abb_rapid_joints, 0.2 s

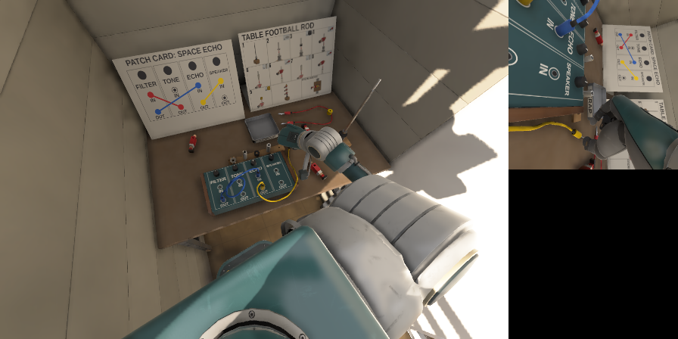R joints -31 41 16 124 31 -49 -32, 400 -363 804, 30 -46 -84, 81 58 -3, 13, tips 15 27 124, 15 67 126, 6 43 75, -10 40 66, -22 39 60. Torso joints 696. Head -30 63. Camera 105 -36 1398, 39 -22 -89, -50 -87 0
MoveAbsJ [-30.5,40.5,15.6,124.0,30.6,-49.5,-32.2], vmax, fine, tool0;
g_MoveTo 13.2;
Set_thumb [14.9,26.8,124.5];
Set_index [14.9,66.8,125.5];
Set_middle [5.9,43.2,74.7];
Set_ring [-10.2,40.0,66.4];
Set_little [-21.7,38.8,59.8];
Set_torso [696.3];
Set_head [-29.9,62.9];

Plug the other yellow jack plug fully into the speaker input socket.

MoveAbsJ [-30.5,39.9,14.6,122.1,29.5,-46.9,-33.3], vmax, fine, tool0;
g_MoveTo 13.4;
Set_thumb [15.5,26.8,124.4];
Set_index [14.5,66.8,125.5];
Set_middle [5.7,43.2,74.7];
Set_ring [-10.2,39.9,66.3];
Set_little [-21.4,38.8,59.8];
